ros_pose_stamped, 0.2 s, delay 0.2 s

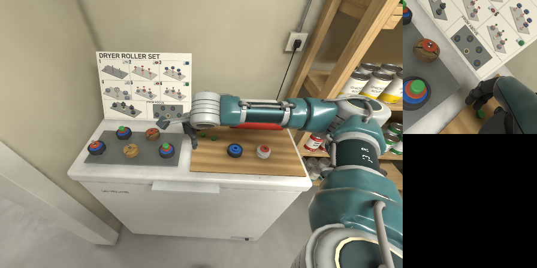R 508 -189 110, 0 0 -100, 99 -14 0, 62, tips 15 8 124, 23 85 125, 6 85 125, -10 40 66, -21 39 59. Base. Head -26 46. Camera 125 -40 553, 62 -31 -72, -45 -90 0
pose: {position: {x: 0.5075, y: -0.1890, z: 0.1098}, orientation: {x: -0.755, y: -0.655, z: 0.000, w: 0.002}}
gripper: {position: 0.0620}
thumb: {thumb_x: 0.0146, thumb_y: 0.0079, thumb_z: 0.1242}
index: {index_x: 0.0233, index_y: 0.0848, index_z: 0.1254}
middle: {middle_x: 0.0059, middle_y: 0.0850, middle_z: 0.1251}
ring: {ring_x: -0.0100, ring_y: 0.0401, ring_z: 0.0663}
little: {little_x: -0.0215, little_y: 0.0390, little_z: 0.0592}
base: {forward: 0.0000, left: 0.0000, turn_left: 0.000}
head: {pan: -0.461, tilt: 0.801}

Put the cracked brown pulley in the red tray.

pose: {position: {x: 0.5514, y: -0.0971, z: 0.1103}, orientation: {x: -0.755, y: -0.656, z: -0.002, w: 0.001}}
gripper: {position: 0.0624}
thumb: {thumb_x: 0.0147, thumb_y: 0.0077, thumb_z: 0.1242}
index: {index_x: 0.0232, index_y: 0.0850, index_z: 0.1254}
middle: {middle_x: 0.0058, middle_y: 0.0852, middle_z: 0.1251}
ring: {ring_x: -0.0100, ring_y: 0.0401, ring_z: 0.0662}
little: {little_x: -0.0207, little_y: 0.0391, little_z: 0.0588}
base: {forward: -0.0002, left: -0.0001, turn_left: 0.000}
